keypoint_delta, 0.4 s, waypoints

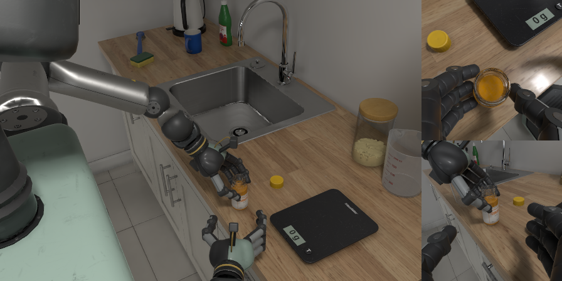R 11 697 636, 14 15 98, 99 1 -14, 87, tips 0 -54 145, 23 51 147, 0 51 147, -23 51 147. L 20 724 779, 60 79 -14, -23 0 -97, 40, tips 0 28 145, 23 -23 146, 0 -29 147, -23 -24 146. Camera 790, -4 59 81, 100 7 0

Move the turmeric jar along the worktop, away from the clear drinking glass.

R500500499496501502505499500t500500500i500500500m500500500r500500500 L500493501497501489502501510t500508500i500492500m500493500r500492500
